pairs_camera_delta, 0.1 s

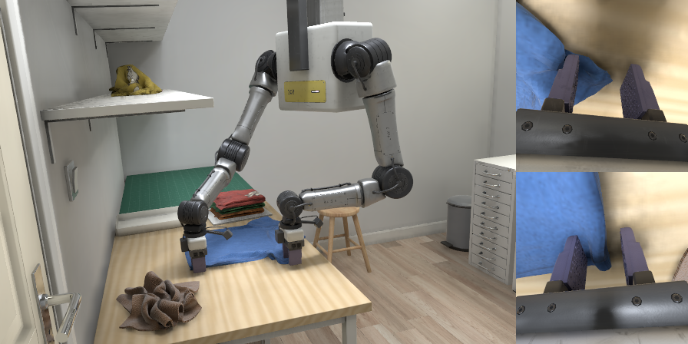R -186 292 1329, 6 97 22, 26 20 -95, 39. L 107 267 1332, 6 97 22, 25 20 -95, 47. Base. Camera 576, -6 -97 -22

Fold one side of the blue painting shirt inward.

R: position x=+0 y=+2 z=+5 rotation rx=-0.1 ry=+0.2 rz=+0.0 grip=-7 | L: position x=+0 y=-1 z=+3 grip=-13 | base forward=+0 left=+0 turn_left=+0.0
